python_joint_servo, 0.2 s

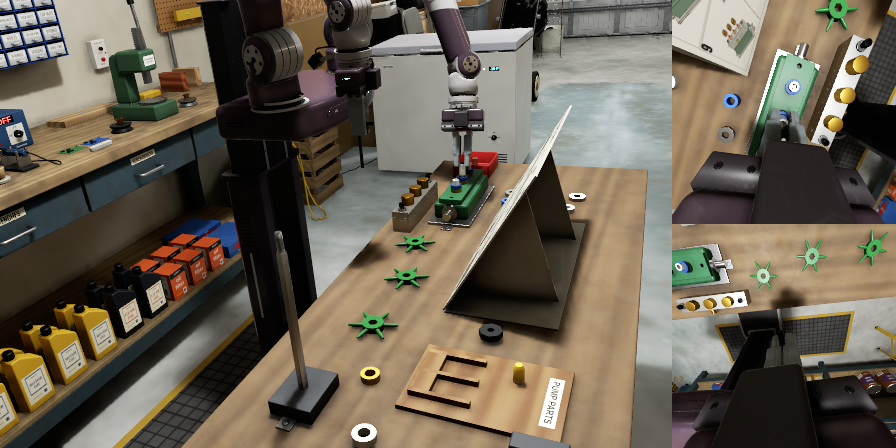R joints 16 -8 25 132 0 31 -20, 279 -250 1078, 0 0 -100, 8 -100 0, 5. L joints -13 16 64 79 55 24 -120, 401 36 916, 5 -35 -94, -99 -15 1, 13. Torso joints 794. Base. Camera 772 -1284 1385, -44 80 -40, 89 44 -11
right.servo_j([0.271, -0.136, 0.432, 2.306, 0.003, 0.544, -0.350])
right.gripper.move(0.005)
left.servo_j([-0.222, 0.276, 1.116, 1.371, 0.965, 0.415, -2.097])
left.gripper.move(0.013)
torso.move(0.794)
base.move(0.000, 0.000, 0.000)

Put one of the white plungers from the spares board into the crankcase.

right.gripper.move(0.000)
left.servo_j([-0.225, 0.280, 1.128, 1.360, 0.975, 0.407, -2.106])
left.gripper.move(0.000)
